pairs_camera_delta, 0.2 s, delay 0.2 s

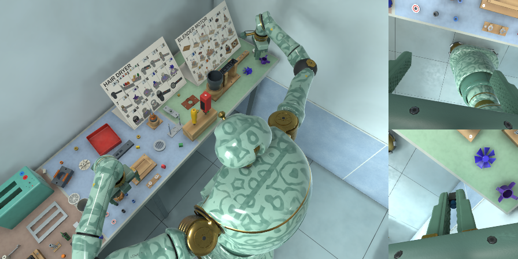R 322 -378 1383, 4 51 86, -17 -85 51, 10. L -258 228 1011, 4 50 86, 65 -67 36, 110. Base. Camera 2029, -4 -50 -86

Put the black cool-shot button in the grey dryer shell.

R: position x=-12 y=-9 z=-9 rotation rx=+0.2 ry=-1.5 rz=-2.6 grip=-3 | L: position x=+0 y=+0 z=+0 | base forward=+0 left=+0 turn_left=+0.0
